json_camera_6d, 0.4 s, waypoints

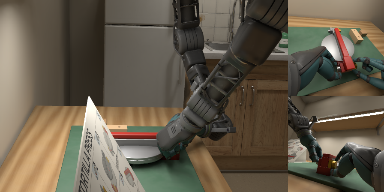R 86 130 1291, -57 58 -59, -56 -79 -24, 19, tips 15 23 124, 15 71 126, 7 43 73, -10 40 66. L 86 149 1216, 20 57 80, 95 -32 -1, 15, tips 15 -25 124, 15 -68 125, 6 -44 74, -10 -40 66. Base. Camera 496, 4 -97 -25
{"right": {"position": [0.086, 0.130, 1.291], "rotation": [0.605, -0.190, -0.773, -0.560, -0.792, -0.244], "gripper": 0.019, "thumb": [0.015, 0.023, 0.124], "index": [0.015, 0.071, 0.126], "middle": [0.007, 0.043, 0.073], "ring": [-0.010, 0.040, 0.066]}, "left": {"position": [0.086, 0.149, 1.216], "rotation": [-0.252, -0.754, 0.606, 0.947, -0.322, -0.007], "gripper": 0.015, "thumb": [0.015, -0.025, 0.124], "index": [0.015, -0.068, 0.125], "middle": [0.006, -0.044, 0.074], "ring": [-0.010, -0.040, 0.066]}, "base": [0.000, 0.000, 0.000]}

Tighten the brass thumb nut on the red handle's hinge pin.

{"right": {"position": [0.086, 0.130, 1.292], "rotation": [0.604, -0.190, -0.774, -0.561, -0.791, -0.244], "gripper": 0.010, "thumb": [0.015, 0.029, 0.124], "index": [0.015, 0.063, 0.125], "middle": [0.007, 0.044, 0.073], "ring": [-0.010, 0.040, 0.066]}, "left": {"position": [0.086, 0.149, 1.216], "rotation": [-0.253, -0.754, 0.606, 0.947, -0.322, -0.006], "gripper": 0.008, "thumb": [0.014, -0.029, 0.124], "index": [0.015, -0.061, 0.126], "middle": [0.006, -0.044, 0.075], "ring": [-0.010, -0.041, 0.066]}, "base": [0.000, 0.000, 0.000]}
